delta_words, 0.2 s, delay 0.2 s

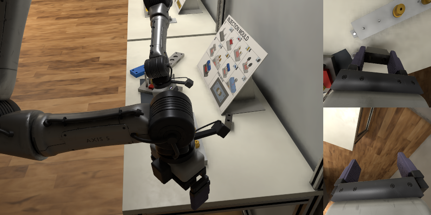R 18 462 348, 9 100 3, 63 -3 -77, 94. L 8 654 844, 26 95 -14, -48 0 -88, 56. Base. Camera 738, -3 61 79, 100 4 0

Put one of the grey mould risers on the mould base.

R right 0 L right 4 up 55 away 72 ccw 1 close 10 B500500500
